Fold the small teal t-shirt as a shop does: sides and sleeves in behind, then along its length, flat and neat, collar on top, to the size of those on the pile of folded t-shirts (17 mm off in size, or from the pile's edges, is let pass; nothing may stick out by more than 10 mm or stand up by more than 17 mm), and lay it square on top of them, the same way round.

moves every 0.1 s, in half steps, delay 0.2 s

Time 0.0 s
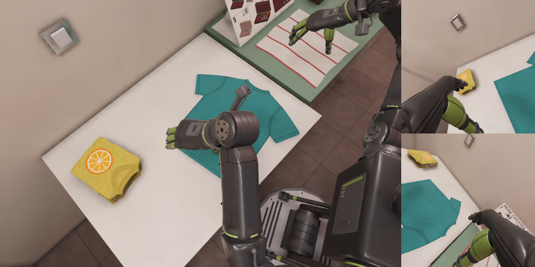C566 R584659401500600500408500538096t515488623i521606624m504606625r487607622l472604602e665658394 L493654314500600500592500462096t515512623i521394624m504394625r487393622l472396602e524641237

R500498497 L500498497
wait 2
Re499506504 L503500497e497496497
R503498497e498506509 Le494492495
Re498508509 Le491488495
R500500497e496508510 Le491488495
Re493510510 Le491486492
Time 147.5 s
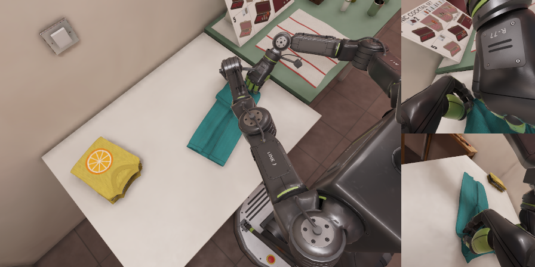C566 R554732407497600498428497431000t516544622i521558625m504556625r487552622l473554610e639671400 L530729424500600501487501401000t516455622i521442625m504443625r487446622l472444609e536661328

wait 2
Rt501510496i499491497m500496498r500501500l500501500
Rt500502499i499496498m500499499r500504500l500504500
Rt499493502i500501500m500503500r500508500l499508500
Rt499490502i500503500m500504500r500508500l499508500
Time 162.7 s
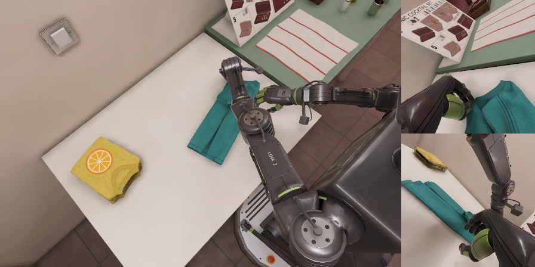C566 R558718377474596510409472532033t515523624i521571625m504571626r487572622l473574609e667696372 L530729424500600501487501401000t515455622i521442625m504443625r487446622l472444609e536661328

R511492497
R503496499
hold
hold
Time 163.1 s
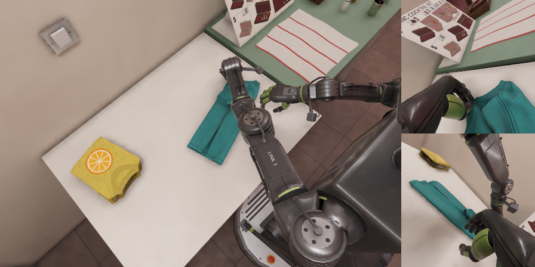C566 R562717376477597508408475530034t515522624i521572625m504572626r487572622l473574609e669693374 L530729424500600501487501401000t515455622i521442625m504443625r487446622l472444609e536661328

hold
L501492496t501491497
L502488494t501495498i499505498m500501499r500499500l500498500
L502488494t500506501i500498500m500496500r500493500l500493500
L496490492t500513502i500496500m500494500r500492499l499491500
L499484496t500519503i500491501m500490501r501491499l500491500
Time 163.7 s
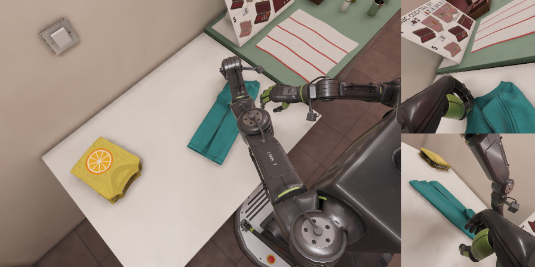C566 R562717376477597508408475530034t515522624i521572625m504572626r487572622l473574609e669693374 L530727424500600501487501401000t515455622i521442625m504443625r487445622l472444609e533661327

L499480496500498500500t500513502i500494501m500494501r500493500l501493500
L500476494t500510501i500493500m500494500r500492500l501492500
L496474492500498500500i500496500m500496500
L492472491500496500500t500505500i500495500m500495500r500495500l500495500
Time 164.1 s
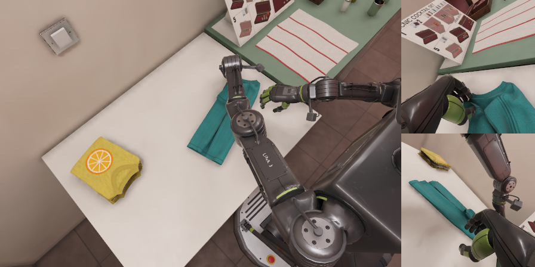C566 R562717376477597508408475530034t515522624i521572625m504572626r487572622l473574609e669693374 L530724424500600501488501401023t515472624i521434626m504434626r488435621l472433609e528660325

L493474489t500504500i500496500m500496500r500496500l500496500
L491478489500496500500m500497500
L490482486500492500500r500498500
L484486484500490500500
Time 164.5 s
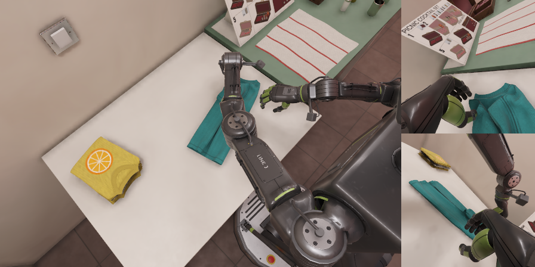C566 R561717376477597508408475530034t515522624i521572625m504572626r487572622l473574609e669693374 L528719422500600500490500400034t515477624i521429625m504429625r487429621l472426609e522658323

L479488481501488498500
L474490475500486500500
L467490471500484500500
L462490467500484500500
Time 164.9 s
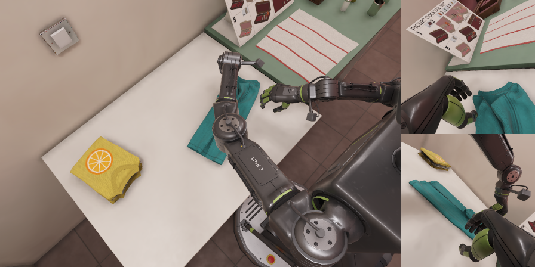C566 R562717376477597508408475530034t515522624i521572625m504572626r487572622l473574609e669693374 L525717420500600501497501400036t515478624i521428625m504428625r487427621l472425609e516656321

L457490463500486500500
L454492460500486500500
L451492457500486500500
L449494457500486500500e459490464
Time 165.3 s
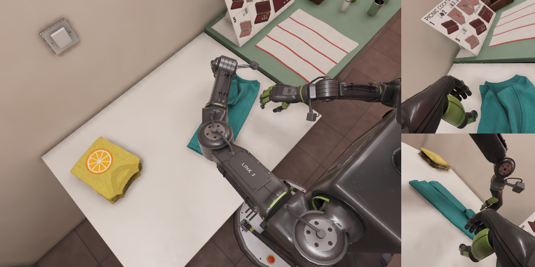C566 R561717376477597508408475530034t515522624i521572625m504572626r487572622l473574609e669693374 L517715413500600501509501400036t515478624i521428625m504428625r487427621l472425609e506655314

L447494456500488500500e461490463
L447494456500488500500e464492461
L449496457500488500500
L451498457500490500500
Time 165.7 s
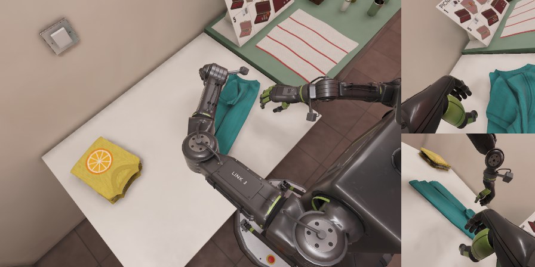C566 R561717376477597508408475530034t515522624i521572625m504572626r487572622l473574609e669693374 L504714403500600501520501402036t515478624i521428625m504428625r487427621l472425609e495653303

L454498460501492498500
L459498464498492499500
L465498470498492499500
L480496483
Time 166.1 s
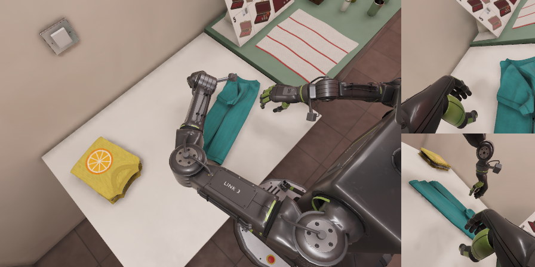C566 R561717376477597508408475530034t515522624i521572625m504572626r487572622l473574609e669693374 L493714395500600501528501404036t515478624i521428625m504428625r487427621l472425609e489653295

L494498492
hold
L501498498
hold
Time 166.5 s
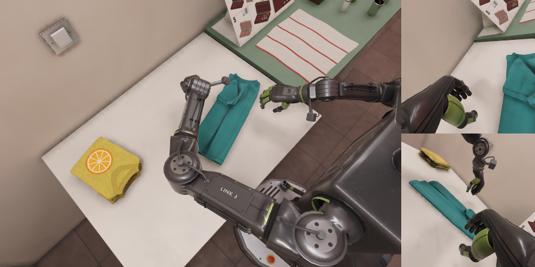C566 R561717376477597508408475530034t515522624i521572625m504572626r487572622l473574609e669693374 L490714392500600500530500405036t515478624i521428625m504428625r487427621l472425609e488653293

hold
L499496497
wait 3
R480498510499502497500t500498500i500501500m500502500r500502500l500502500
R457498522497504495500t500496500i500503500m500503500r500504500l500504500
R442500530497506495500l500503500
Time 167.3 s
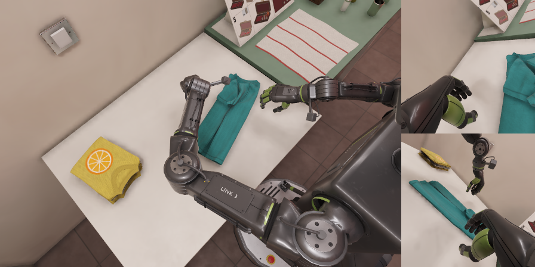C566 R561717376477597508408475530034t515522624i521572625m504572626r487572622l473574609e669693374 L489714392500600500530500405036t515478624i521428625m504428625r487427621l472425609e488653293

R437500535497508495500t500496500i500505500m500504500r500504500l500504500
R434500536498508493500 L501498498
R434502536498508493500t501495500i500505500m500505500r500505500l500505500
R436506536498508493500
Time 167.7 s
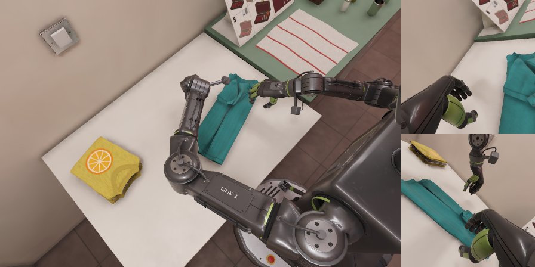C566 R550717383481598506409480535042t514518624i521575625m504575626r487576622l472578609e655697377 L489714392500600500530500405036t515478624i521428625m504428625r487427621l472425609e488653293

R439508533496508492500t500495500i500504500m500505500r500505500l500505500
R449508530496510492500t500496500i500504500
R459510525499510491500t500495500i500505500m500505500r500504500l500504500
R472512514499508491500t500496500r500504500l500503500
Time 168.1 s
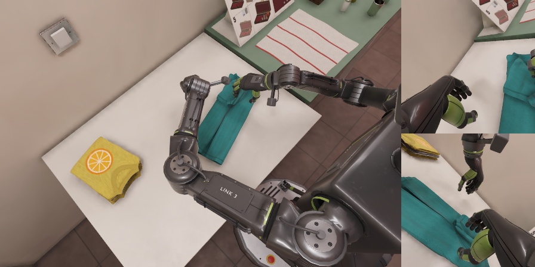C566 R534719392488599504410488542053t515513624i521581625m504581626r487582622l472584609e633698380 L489714392500600500530500405036t515478624i521428625m504428625r487427621l472425609e488653293

R485514508498508493500
R493518502499506497500
R498522499
R502526501
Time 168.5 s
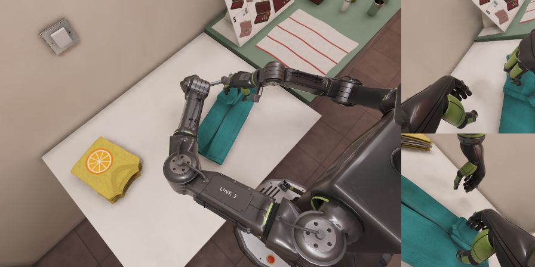C566 R529722395495600503412494547061t515509624i521585625m504585626r487586622l472588609e627698380 L489714392500600500530500405036t515478624i521428625m504428625r487427621l472425609e488653293

R503526499500500500500
R503526499
R501522498t500497500i500503500m500503500r500502500l500502499
R503510497
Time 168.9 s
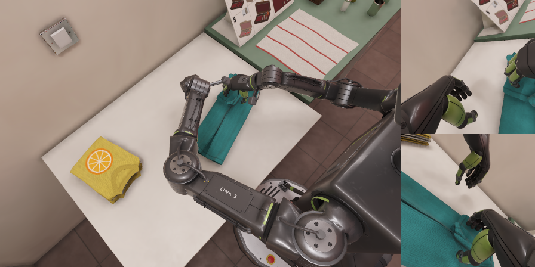C566 R529729395495600503412494548061t515509624i521585625m504585626r487586622l472588609e628699377 L489714392500600500530500405036t515478624i521428625m504428625r487427621l472425609e488653293

R506502495t500495500i500505500m500505500r500505500l500505499
R508498496t500496500m500505500
R508498496t500494500i500505500m501507500r500505500l500504499
R506498495499500497500t500494500m501506499l500503499
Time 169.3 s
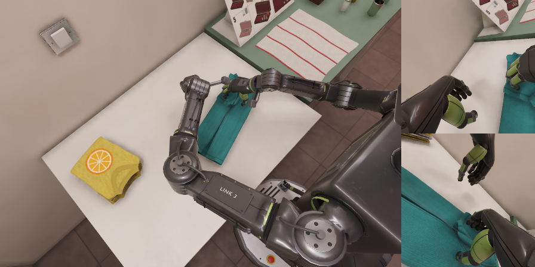C566 R529731394495600503412494548069t515505624i521589625m504589626r487590622l472592608e629700377 L489714392500600500530500405036t515478624i521428625m504428625r487427621l472425609e488653293

R506498495t500493500i500505500m501508499r500505500l500504498
R506498495t500494500m500506499
R508498496t500495500i500505500m500506500r500505500l500504498
R506498495i500504500m499502501
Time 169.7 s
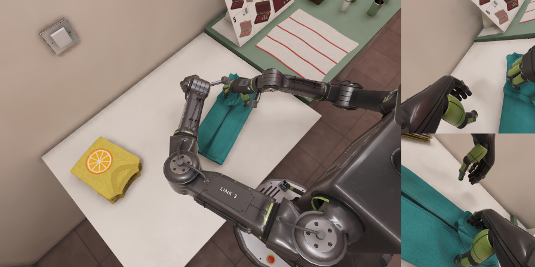C566 R531731394496600502412495548082t515498624i521594625m505597625r487595622l472595607e630700377 L489714392500600500530500405036t515478624i521428625m504428625r487427621l472425609e488653293

R506498495t500496500i500505500m500502501r500505500l500507497
R506498495
R506498495m500501500
R505498497
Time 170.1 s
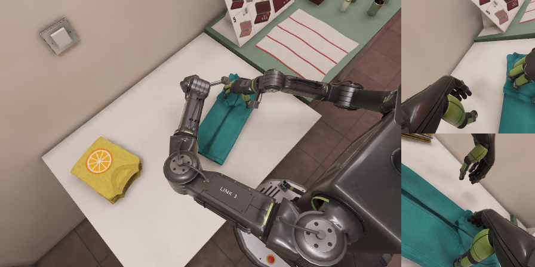C566 R532731393496600502412495548093t515493624i521600625m504601625r487600622l473598605e631700377 L489714392500600500530500405036t515478624i521428625m504428625r487427621l472425609e488653293

hold
Rt501499500
hold
Rt501497499i500503500m500502500r501503500l499502499
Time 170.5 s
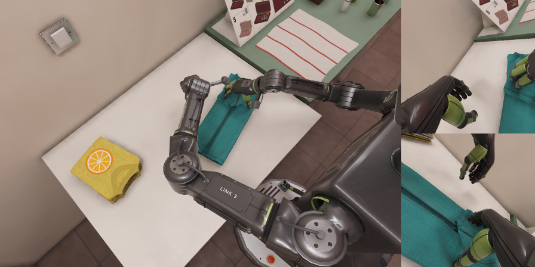C566 R532731393496600502412495548095t515492624i521601625m504602625r487601622l473601604e631700377 L489714392500600500530500405036t515478624i521428625m504428625r487427621l472425609e488653293

R498500499499500497500t500497499 L499498496
R496500501t500494498i500504499m500504500r500505500l499504498 L498498493502500501500
R496498501500500500500m500504500 L498498493
R496498499501500503500t500497499m500504500l500502499 L499496491
R498498499t499500500 L499496491500502500500
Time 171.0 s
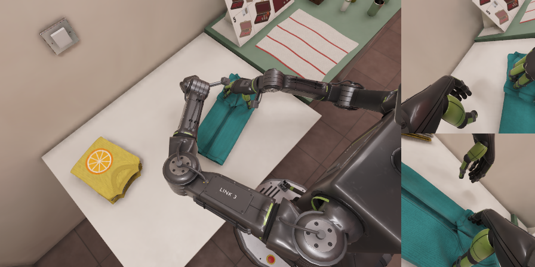C566 R532731393497600502412496548096t515488623i521604625m504604625r488606622l472603603e630700377 L489714391500600501530501405036t515478624i521428625m504428625r487427621l472425609e487653293

R501496498t500502501r500499500 L497496491502502501500
R501492498 L497498491502502501500
R501488498i500499500m500499499l500499500 L495498490
R500484500t500504501i500498501m500498500r500494500l501495503 L497496489502502501500
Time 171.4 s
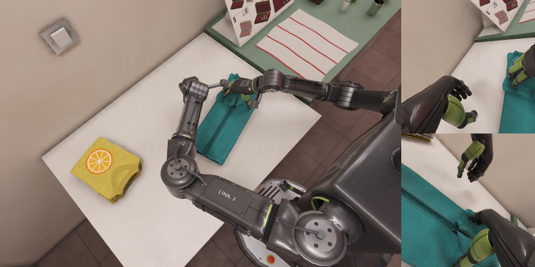C566 R531731393496600502412495548096t515488623i521606624m504607626r487606622l472605602e630700377 L488714389500600502529502404036t515478624i521428625m504428625r487427621l472425609e486653290

R502482501t500509502i500495501m500495500r500493500 L497496489
R503480499t499500500i499500500m500499500r500500499l501500500 L495498488e495494490
R501482496t500498500i499500500m500499500r500503500l500502499 L495498488500502500500
R501484498t500496499i500502500 L495496488502502501500
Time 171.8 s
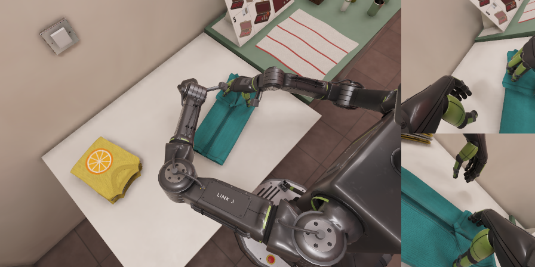C566 R531728394496600502412495548094t515494625i521602625m504604625r487600622l472600604e630700377 L487714388500600503529503404036t515478624i521428625m504428625r487427621l472425609e485653288

R501484498t500501500i500497501r500498500l499500500 L496498486502502501500
R501488498t500507501i500495501m500498500 L494498486
R500492500499502497500i500497500m500495500r500496500l500497502 L496496486502502501500
R495496503497502495500t500505500i500500499m500495500r500495500l500499501 L495496488502502501500
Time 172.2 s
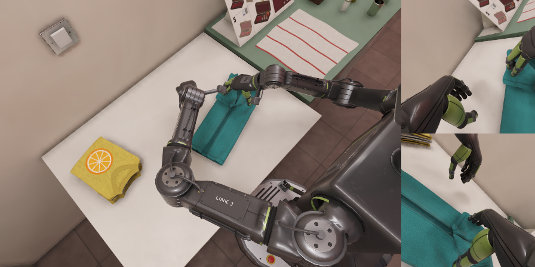C566 R531725393496600502412495548094t515493624i521599626m504604625r487602622l472601604e629699378 L485714385499600504527504404036t515478624i521428625m504428625r487427621l472425609e483652285

R492496504497502495500t500504499i500497498m500490500r500495500l500495503 L493498487502502501500
R489496503495502494500i501496498m500495500r500495500l500496502 L495498488
R486496506495502494500t500505500m500490500r500490500l501492503 L496496486500502500500
R483496507497502495500t500507500i500494499m500495500r500495500 L496496486502502501500
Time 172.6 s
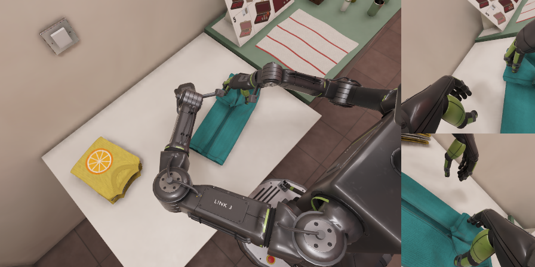C566 R530724394500600500413500549079t515500624i521593626m504594625r487596622l472596606e625698379 L484713382499600505526505403036t515478624i521428625m504428625r487427621l472425609e482652282

R481498509497504495500t500507500i500495500m500490500r500491500l500492502 L495496488502502501500
R478498510497504495500t500506500i500494500m500495500r500495500l500493501 L497498489
R476496511497502495500t500506500i500494500m500490500r500490500l500492501 L497496489502502501500
R475496513497502495500t500506500i500495500m500495500r500495500l500494500 L497498489
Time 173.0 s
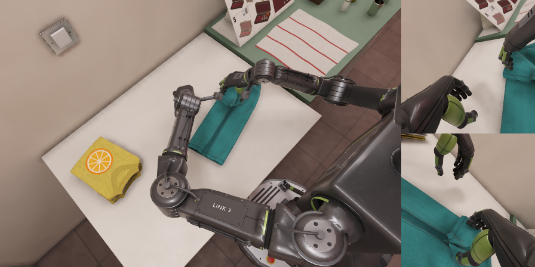C566 R525724396504600497414505551064t515507624i521587625m504585625r487587622l473587609e618695380 L483713380499600506524506403036t515478624i521428625m504428625r487427621l472425609e481652279

R473496512497502495500t500510500i500490500m500495500r500495500l500495500 L497498491
R474498511497502495500t500505500i500495500m500495500r500495500l500495500 L497498491500502500500
R476498511497502495500t500509500i500495500r500495500l500495500 L497496491
R478496510t500503500i500495500m500495500r500495500l500495500 L499496491
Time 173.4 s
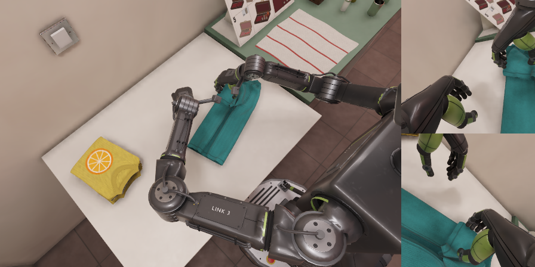C566 R520724399508600495415509552050t515515624i521579625m504580625r487581622l473581609e612693380 L482713378499600507523507403036t515478624i521428625m504428625r487427621l472425609e480652277

R478496510499502497500t500503500m500495500r500495500l500495500 L501496492502500501500
R481498509499502497500t500503500i500495500m500495500r500495500l500495500 L500498494
R485496508i500496500m500495500r500495500 L498498493500502500500
R492498504498500499500t500503500
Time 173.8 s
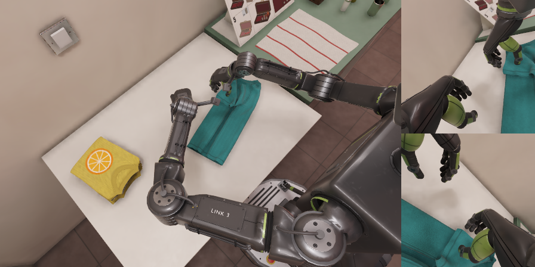C566 R514724401511599493416513553038t515520624i521572625m504572625r487573622l473573609e604688380 L481713377499600507523508403036t515478624i521428625m504428625r487427621l472425609e480652275

Rt500499500i500499500m499500500
Rt500504500i500498500m500499500
Rt500502500i500499500
Rt500505500i500498500m500498500
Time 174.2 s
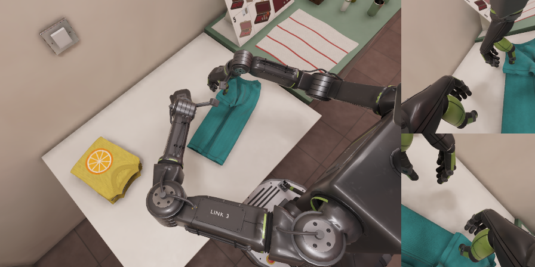C566 R513724402512599492416514553033t515522624i521570625m504570625r488570622l473572609e602688380 L480713376499600507522507403036t515478624i521428625m504428625r487427621l472425609e480652274

Rt499500500i500501500m499500500
R502498501t499500500i500501500m500501500 L504498501
Rt500499500i500501500m500501500
L504498499
hold
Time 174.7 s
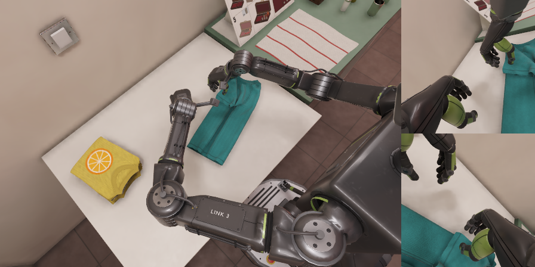C566 R513724402512599492416514553030t515524624i521569625m504570625r488570622l473572609e602688380 L481713376499600507522507403036t515478624i521428625m504428625r487427621l472425609e480652275

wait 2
R503502499
R503508499499500497500t500501500r500499500
R503514499t500505499i500497499m500498499
R501516498499500497500t500499500i500501500m500499500
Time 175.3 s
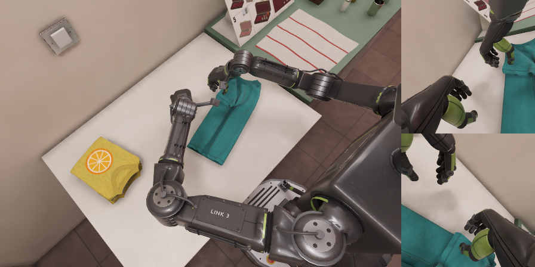C566 R513725402512599492416514553030t515524624i521569625m504570625r488570622l473572609e602688379 L481713376499600507522507403036t515478624i521428625m504428625r487427621l472425609e480652275

R501518496497500495500t500503500i500498500m500499500
R501516496497500495500t500507499i500497500m500498500
R501512496t501512497i500494499m500497499
R503510499498500499500t500498500i500501500m500501500r500497500l500497500
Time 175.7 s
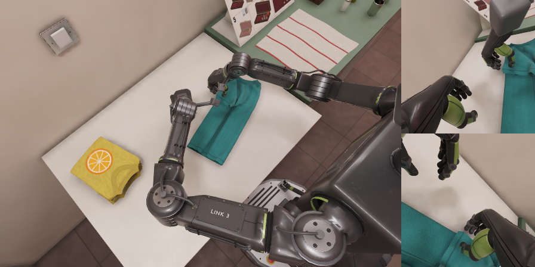C566 R513728402515598491417518553028t515526624i521569625m504569625r488569622l473572609e601688379 L481713376499600507522507403036t515478624i521428625m504428625r487427621l472425609e480652275

R503506499500500500500t500499500i500499500m500499500r500493500l500492500
R500502500t499496502i500499501m500497501r500496500l500496500
R500498500501500503500i500499500m500499500r500496500l500496500
Rt500500501i500497500m500497500r500498500l500498500
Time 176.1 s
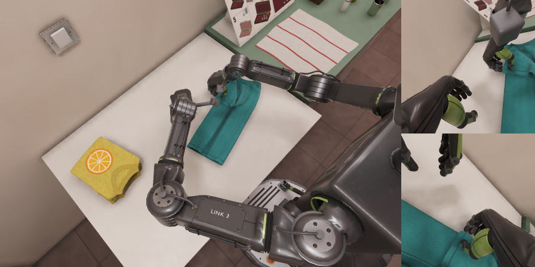C566 R513731401516598490417519553021t515530623i521566625m504567625r488565622l472567609e600688378 L481713376499600507522507403036t515478624i521428625m504428625r487427621l472425609e480652275

R502498501i500499500m500499500r500496500l500495500
R499498502501500503500t501505499i500497500m500498500
Rt500504500i500496500m500495500l500498500
R500498500t500504500i500496500r500497500l500497500
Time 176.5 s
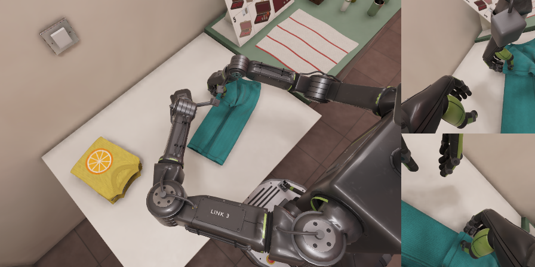C566 R512731402515598490417518553018t515530624i521563625m504564625r488561622l472563609e600688378 L481713376499600507522507403036t515478624i521428625m504428625r487427621l472425609e480652275

R500496500i500496500m500495500
R499496502501500503500t500504500i500496500m500495500r500495500l500495500
R499496502t500504500i500496500m500495500r500495500l500495500
R500496500t500504500i500495500m500495500r500494500l500495500
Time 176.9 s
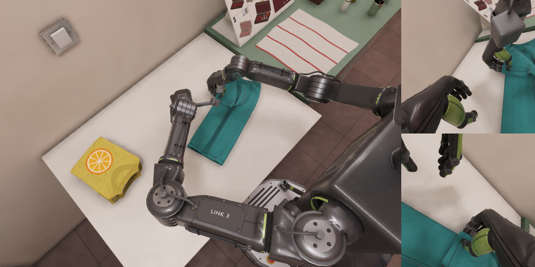C566 R512731402514599491417517553010t515534624i521559625m504559625r488558622l472560609e600688378 L481713376499600507522507403036t515478624i521428625m504428625r487427621l472425609e480652275

Rt500504500i500495500m500495500r500494500l500495500
Rt500504500i500495500m500495500r500494500l501495500
Rt500505500i500495500m500495500r500495500l501495500
Rt500506500i500494499m500495500
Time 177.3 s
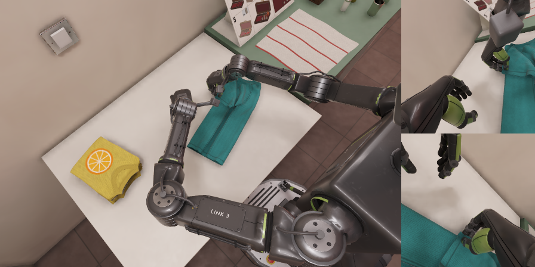C566 R511731402513599491417516553001t515538624i521554626m504553625r487552622l472554609e600688378 L481713376499600507522507403036t515478624i521428625m504428625r487427621l472425609e480652275

R505494497501500503500t500507499i500494498
R508490496503500503500t500506499i500496499m500498499
R509488497503500503500t500510496i499493497m500497498
R510486495503500505500t501515495i498490497m501496498
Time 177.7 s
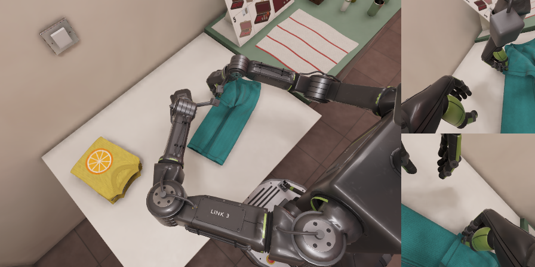C566 R511730402512599492416515553000t515539626i522552626m504549626r487547622l473549609e601689378 L481713376499600507522507403036t515478624i521428625m504428625r487427621l472425609e480652275

R510484495503500505500t501517494i498489496m501495498
R510484495503500505500t501517494e512500508
R508486496
R507488498501500503500
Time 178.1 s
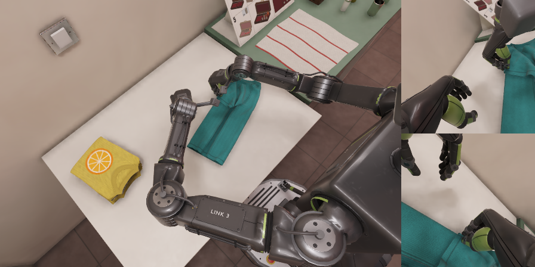C566 R513728401510599494416511553000t515539625i521552626m504549626r487547622l473549609e604690378 L481713376499600507522507403036t515478624i521428625m504428625r487427621l472425609e480652275

hold
hold
R503498499
hold
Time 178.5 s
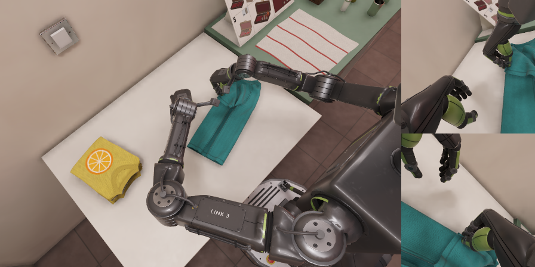C566 R514726401508600495416509553000t515539625i521551626m504549626r487547622l473549609e606690379 L481713376499600507522507403036t515478624i521428625m504428625r487427621l472425609e480652275

R503496499501500503500
R506484495505496506500
R511474493506490508500
R519470491507490511500
R526472491507494513500
R532474491505496512500
